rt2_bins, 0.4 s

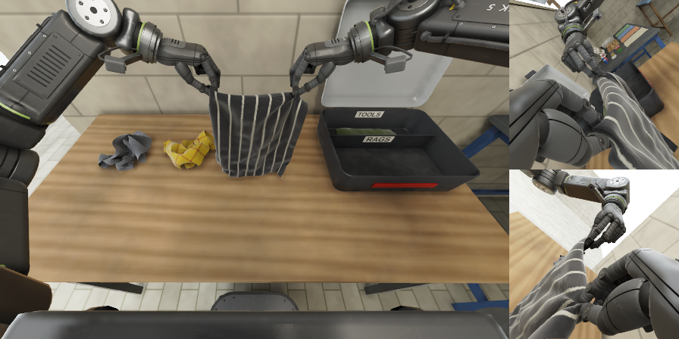R 519 -99 333, 5 37 -93, 11 92 38, 0, tips 14 38 102, 19 47 105, 5 45 104, -9 36 47, -18 35 43. L 519 97 332, 4 -37 -93, -12 92 -37, 0, tips 15 -37 103, 21 -48 106, 5 -44 104, -9 -36 47, -18 -35 43. Base. Head 0 52. Camera 129 0 550, 61 0 -79, 0 -100 0

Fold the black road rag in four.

0 168 128 127 128 128 124 255 128 128 128 128 128 128 128 128 128 128 128 128 128 128 128 168 127 127 128 127 133 254 128 128 128 128 128 128 128 128 128 128 128 128 128 128 128 128 128 128 128 128
